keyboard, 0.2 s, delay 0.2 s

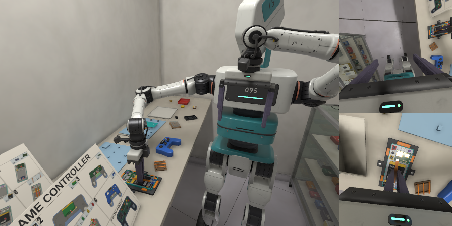R -134 582 653, 0 100 0, 20 0 98, 9. L 240 263 572, 0 100 0, -91 0 42, 128. Base. Camera 611, 0 38 92, 100 1 0

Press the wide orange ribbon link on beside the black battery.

R> x1
